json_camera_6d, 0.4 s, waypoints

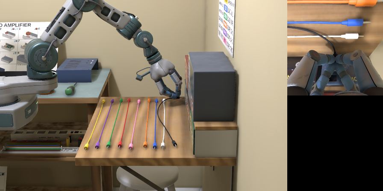R 132 -7 1958, 52 83 22, 65 -54 53, 4, tips 0 -13 155, 14 0 154, 0 9 153, -10 0 153. Base. Camera 604, -2 -96 -29
{"arm": {"position": [0.132, -0.007, 1.958], "rotation": [-0.560, 0.135, 0.818, 0.649, -0.543, 0.534], "gripper": 0.004, "thumb": [0.000, -0.013, 0.155], "index": [0.014, 0.000, 0.154], "middle": [0.000, 0.009, 0.153], "ring": [-0.010, 0.000, 0.153]}, "base": [0.000, 0.000, 0.000]}

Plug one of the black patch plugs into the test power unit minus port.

{"arm": {"position": [0.141, -0.006, 1.957], "rotation": [-0.556, 0.134, 0.820, 0.651, -0.542, 0.530], "gripper": 0.000, "thumb": [0.000, -0.007, 0.151], "index": [0.002, 0.000, 0.148], "middle": [0.000, 0.000, 0.147], "ring": [-0.001, 0.000, 0.148]}, "base": [0.000, 0.000, 0.000]}
